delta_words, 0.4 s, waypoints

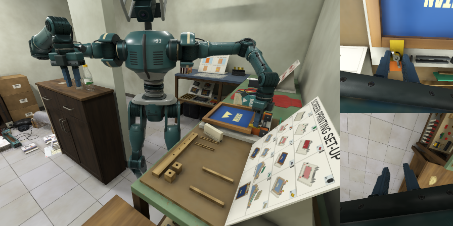R -399 157 639, 0 100 -1, 100 0 -9, 29. L 415 360 658, 0 100 0, 71 0 70, 25. Base. Camera 450, 0 42 91, 100 1 0

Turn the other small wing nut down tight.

R right 0 L right 0 cw 43 close 25 B500500500
